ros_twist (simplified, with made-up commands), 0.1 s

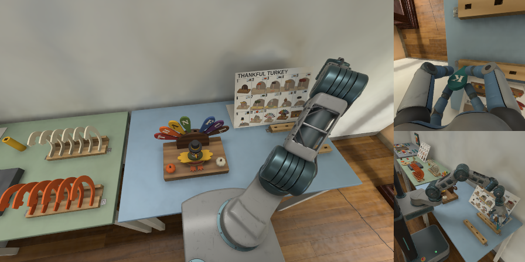R 496 -549 107, 1 -31 -95, 70 68 -22, 41, tips 0 -30 158, 31 0 158, 0 30 158, -31 0 157. Base. Head -7 54. Camera 12 153 742, 58 -8 -81, -13 -99 0

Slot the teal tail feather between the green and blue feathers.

twist: {linear: {x: -0.002, y: -0.003, z: -0.011}, angular: {x: 0.00, y: 0.00, z: 0.00}}
gripper: {position: 0.041}
thumb: {thumb_x: 0.000, thumb_y: 0.000, thumb_z: 0.000}
index: {index_x: 0.000, index_y: 0.000, index_z: 0.000}
middle: {middle_x: 0.000, middle_y: 0.000, middle_z: 0.000}
ring: {ring_x: 0.000, ring_y: 0.000, ring_z: 0.000}
cmd_vel: {linear: {x: 0.000, y: 0.000}, angular: {z: 0.00}}
head: {pan: 0.00, tilt: 0.00}
